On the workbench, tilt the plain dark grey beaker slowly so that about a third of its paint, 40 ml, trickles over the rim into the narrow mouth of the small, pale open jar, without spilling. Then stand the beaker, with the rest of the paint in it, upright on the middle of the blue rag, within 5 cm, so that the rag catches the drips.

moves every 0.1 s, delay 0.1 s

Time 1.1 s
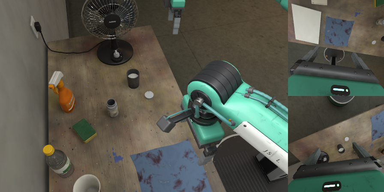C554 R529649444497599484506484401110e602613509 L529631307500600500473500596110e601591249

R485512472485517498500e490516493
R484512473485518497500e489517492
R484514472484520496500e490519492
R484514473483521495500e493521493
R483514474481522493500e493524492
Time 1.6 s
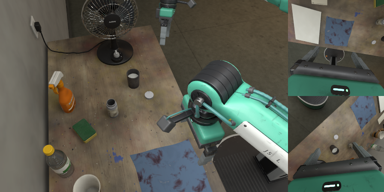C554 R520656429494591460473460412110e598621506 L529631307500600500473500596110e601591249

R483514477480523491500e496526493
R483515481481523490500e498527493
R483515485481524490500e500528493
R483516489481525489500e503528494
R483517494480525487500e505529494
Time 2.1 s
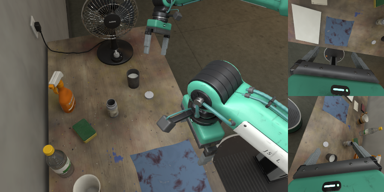C554 R510664418485574435434443451110e597634503 L529631307500600500473500596110e601591249

R483517499480525487500e506528494
R484518504481524487500e509527495
R485519508482523487500e510526495
R487519512483523487500e512525496
R489519516484522487500e513523497
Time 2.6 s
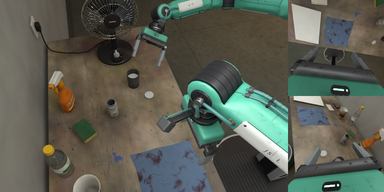C554 R500675418468554422410456506110e602648502 L529631307500600500473500596110e601591249

R491519518484520488500e513521497
R492518519486519490500e512518497
R494518520488517491500e512517497
R496515519490515492500e511515497
R497513518491513493500
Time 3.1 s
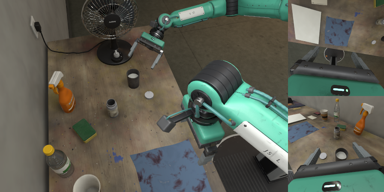C554 R494685428450542424414484548110e610657501 L529631307500600500473500596110e601591249

R498511515492511494500
R499509512494508496500
R500506509497506498500e503507497
R501503505498503498500
hold
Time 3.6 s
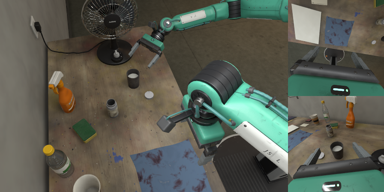C554 R493691436441538429423499564110e615661501 L529631307500600500473500596110e601591249

R502499499500500500500
hold
hold
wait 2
R502498499
R503497498
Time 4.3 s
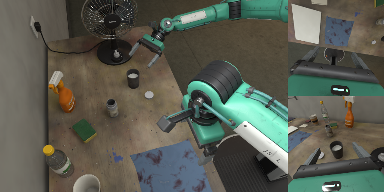C554 R493692436440537429423500564110e615662501 L529631307500600500473500596110e601591249

hold
hold
hold
R499503497500500500493
R497509493500500500486
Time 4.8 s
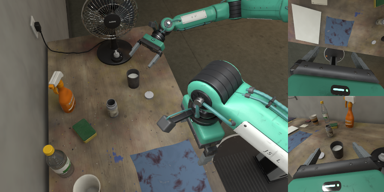C554 R493691436440537429423500564109e616661501 L529631307500600500473500596110e601591249

R493518486
R489525481500500501493
R486532478
R486534478
R488529481
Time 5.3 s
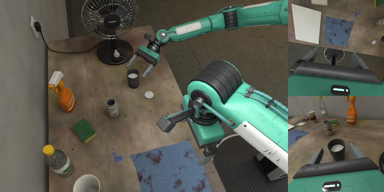C554 R487705427440537429423500564089e611670492 L529631307500600500473500596110e601591249

R491523485
R495516490
R497510494 L502499500
R499503497
hold
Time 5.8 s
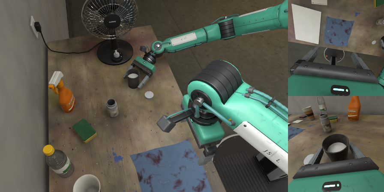C554 R483715422440537429423500564089e606678482 L529631307500600500473500596110e601591249

R501499499
R501499500501500499460
R501498500500500499460
R501498500500500500460
R502499499500500500460
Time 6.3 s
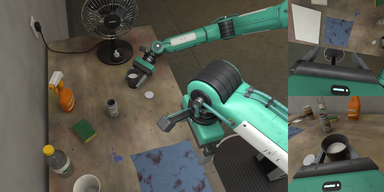C554 R482715422441538429423500564061e605677482 L529631307500600500473500596110e601591249

R502499499500500500490
R502499499500500500490
R502499499500500500490
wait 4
R501493499
R501486499
R500473498
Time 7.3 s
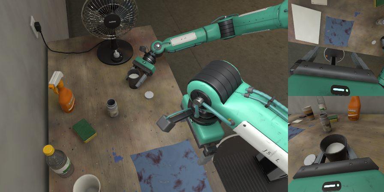C554 R483714421441538429423501564061e605677482 L529631307500600500473500596110e601591249

R500464495501501500500
R498464487502502500500
R496471478503503498500
R493481466504505496500
R491488459507507493500e470484489
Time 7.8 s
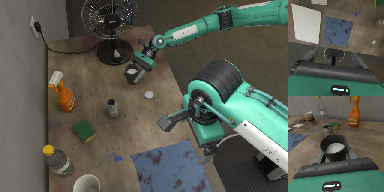C554 R481699415439542433426500567061e602668489 L529631307500600500473500596110e601591249

R492493456509507490500e467490479
R493495460510507488500 L502499498
R495497468511506487500
R496499476512504487500
R497502485512502487500 L502499500
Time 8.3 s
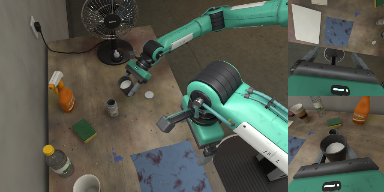C554 R477697395443564449434501575061e586662479 L529631307500600500473500596110e601591249

R499503489512502486500
R500503494510501488500
R501502496508500491500
R502502498505500494500
R502500499503500496500
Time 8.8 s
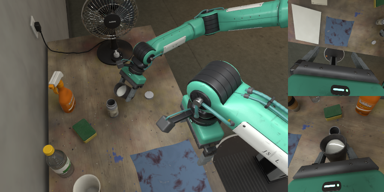C554 R475700391457583464436500576061e575658467 L529631307500600500473500596110e601591249

R501499500502500498500
hold
hold
hold
hold
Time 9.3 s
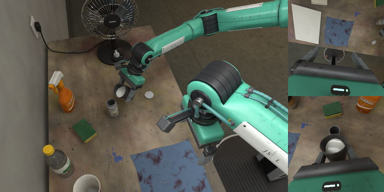C554 R475700391459585466436500577061e573657465 L529631307500600500473500596110e601591249

hold
hold
hold
hold
R501498499501500498500
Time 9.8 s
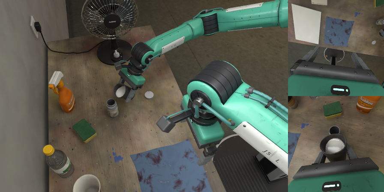C554 R475700391459585466436500577061e573657465 L529631307500600500473500596110e601591249

R499497498503500496500
R497495496505500494500
R496494495506500492500
R496495496507500492500
R497495496507500492500
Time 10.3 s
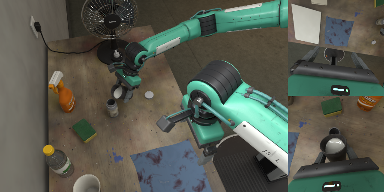C554 R473699390468591473436501577061e569654459 L529631307500600500473500596110e601591249

R497494496506500493500
R498494497505500495500
R500496499504500496500
R502497500503500497500
R503498500502500498500
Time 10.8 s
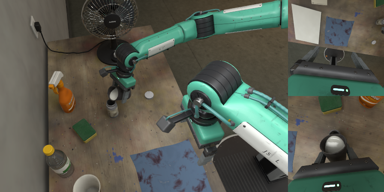C554 R471698388478596482436500577061e563649450 L529631307500600500473500596110e601591249

R503499500502500498500
R502498500502500497500
R502498500502500497500
R502498500502500498500
R503498500502500498500
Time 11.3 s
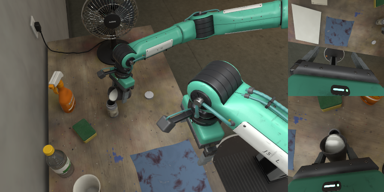C554 R472698389483597485436500577061e561647447 L529631307500600500473500596110e601591249

R503497500502500498500
R502497500502500498500
R502498500502500498500
R502498500502500498500
R502498500502500498500
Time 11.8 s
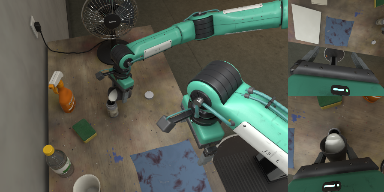C554 R472698389487598489436500577061e560646444 L529631307500600500473500596110e601591249

R502497500502500498500
R503498500502500498500
R503498500501500498500
R502498500501500498500
R502497500502500498500
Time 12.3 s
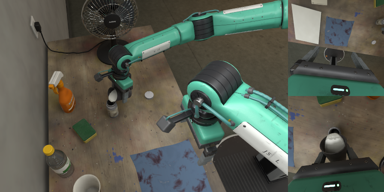C554 R472698389491599492436500577061e559645441 L529631307500600500473500596110e601591249

hold
R502497500501500499500
R502498501501500498500
R502498500501500498500
R502498500502500499500
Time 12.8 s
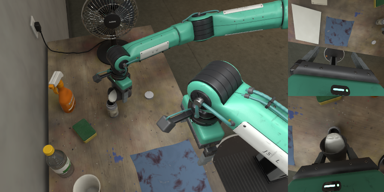C554 R472698389494600494436501577061e558643439 L529631307500600500473500596110e601591249

R503497500502500499500
hold
R502498500501500499500
R502498500501500498500
hold
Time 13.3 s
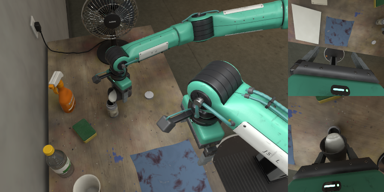C554 R473698390496600497436500577061e558642437 L529631307500600500473500596110e601591249

R502498499501500499500
R502498500
R502497500501500499500
R502497500501500499500
R502498500501500499500
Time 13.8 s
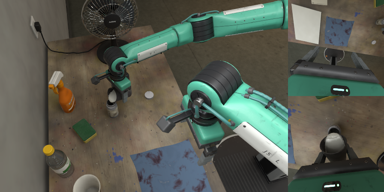C554 R473697390498600498436500577061e557642435 L529631307500600500473500596110e601591249

R503498500501500499500
hold
R502498499501500499500
R502498500
hold
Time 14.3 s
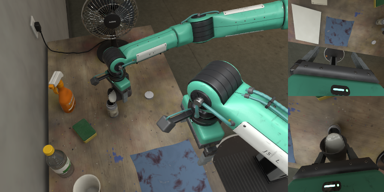C554 R473697389500600500436500577061e556641433 L529631307500600500473500596110e601591249

hold
hold
R502498500501500500500
hold
hold
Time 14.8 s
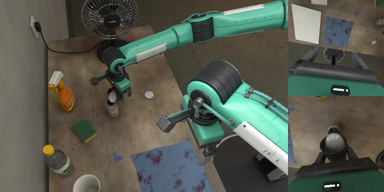C554 R473697390501600501436500577061e556640433 L529631307500600500473500596110e601591249

hold
R502498500499500501500
R502498500498500502500
R501499500497500504500
R501499499495500505500
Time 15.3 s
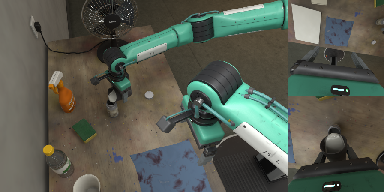C554 R473697390499600499436500577061e557641434 L529631307500600500473500596110e601591249

R501499499495500506500
R500499499495500506500
R501499499496500505500
R501498499496500504500
R501498499497500504500
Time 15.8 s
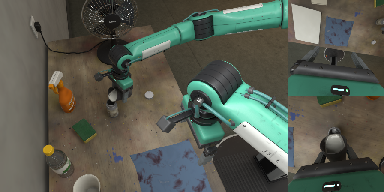C554 R472698389489599491436500577061e559645442 L529631307500600500473500596110e601591249

R501499499498500503500
R501498499498500502500
hold
R501498500499500501500
R501498499499500502500
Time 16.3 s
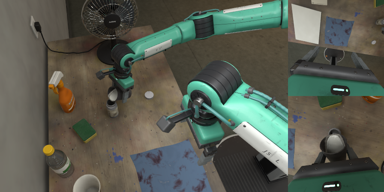C554 R472698389485598487436501577061e560646445 L529631307500600500473500596110e601591249

R502499500499500503500
R502499500497500504500
R502500501495500506500
R502499501492500509500
R503500502490501512500
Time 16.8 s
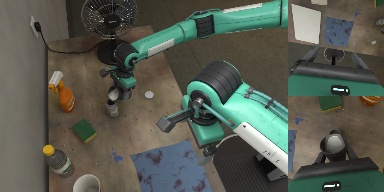C554 R472698389477595481436500577061e563648450 L529631307500600500473500596110e601591249

R503500502489500514500
R504500502489500514500
R504500502489500514500
R505500502488500514500
R506499502489500514500
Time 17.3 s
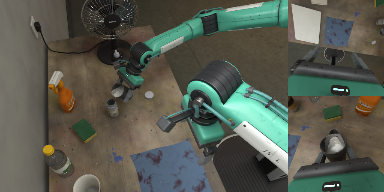C554 R473699390455581463436500577061e573656465 L529631307500600500473500596110e601591249

R508499500489499514500
R512499494490498513500
R518499481490495511500
R523499468491491510500
R527500458492489508500
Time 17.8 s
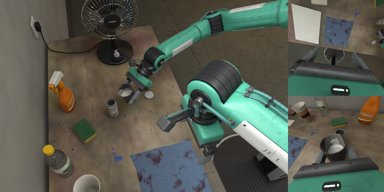C554 R479700385442560445432500573061e584664474 L529631307500600500473500596110e601591249

R528500453494488506500
R529500451495488505500
R528499451495488504500
R528499451495488503500
R529500451496488503500
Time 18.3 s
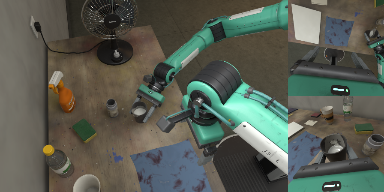C554 R494700361450548427417500556061e586671470 L529631307500600500473500596110e601591249

R529500452497488502500
R529500451497488502500
R529499452497488502500
R529500453497488501500
R529501453498488500500
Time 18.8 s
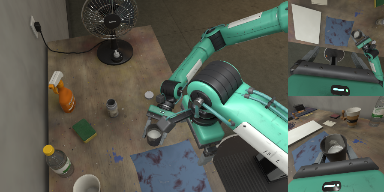C554 R509701335466541415407500537061e584676459 L529631307500600500473500596110e601591249

R529502453498488500500
R529503453498488501500
R528507456499488501500
R525513461499490500500
R520517469499492500500
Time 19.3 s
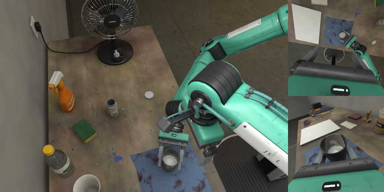C554 R524704311486538409401500515061e581680442 L529631307500600500473500596110e601591249

R514520481499495500500
R508519492
R503515499500499500500
R501510501
R501504500
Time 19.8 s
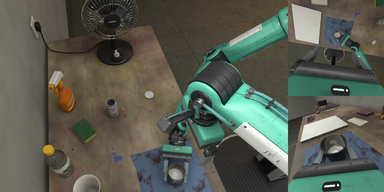C554 R528714303492537408400500509061e584685433 L529631307500600500473500596110e601591249

hold
hold
hold
hold
hold
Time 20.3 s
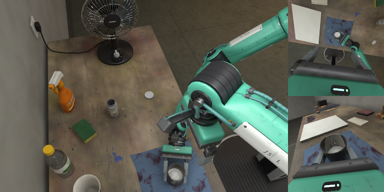C554 R528714303492537408400500509061e584685432 L529631307500600500473500596110e601591249

hold
hold
hold
hold
R501502501500500500528
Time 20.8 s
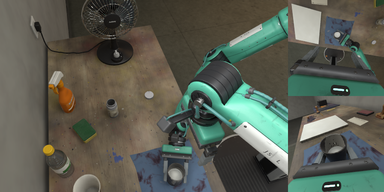C554 R528714303492537408400500509061e584685432 L529631307500600500473500596110e601591249

hold
hold
hold
R502496501
R502491504
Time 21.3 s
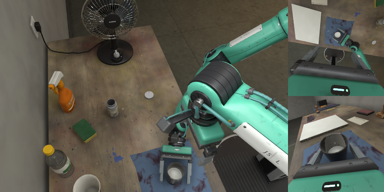C554 R528715303492537407400500509089e584685432 L529631307500600500473500596110e601591249

R501483507
R501474511501500500500
R502465514503500500500
R503459515505500500500
R503456514506500499500
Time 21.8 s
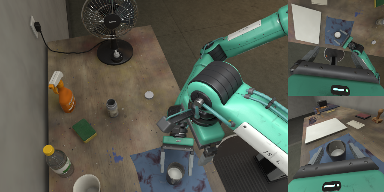C554 R529703309492540409400500509089e581680439 L529631307500600500473500596110e601591249

R503458511507500499500
R502465508506500499500
R501475506505500500500
R502486504
R502493502501499500500
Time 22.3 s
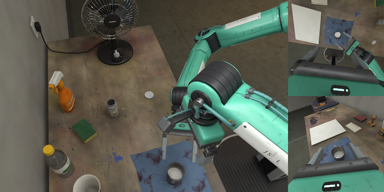C554 R529686314492550414400500510089e572668446 L529631307500600500473500596110e601591249

R501498500
R501499499500500500500
hold
hold
hold
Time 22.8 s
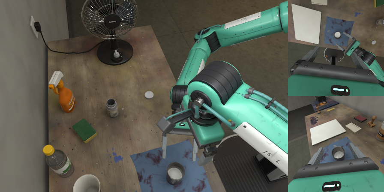C554 R529685314492550414400500509089e572667446 L529631307500600500473500596110e601591249

hold
hold
hold
hold
hold
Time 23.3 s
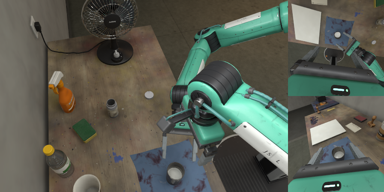C554 R529685314492550414400500509089e572667446 L529631307500600500473500596110e601591249

hold
hold
hold
hold
hold
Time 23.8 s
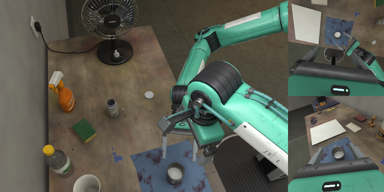C554 R529685314492550414400500509089e572667446 L529631307500600500473500596110e601591249

hold
hold
hold
hold
hold
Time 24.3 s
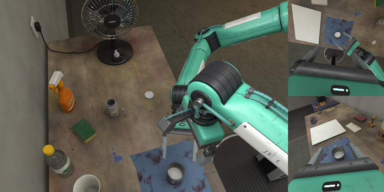C554 R529685314492550414400500509089e572667446 L529631307500600500473500596110e601591249

done
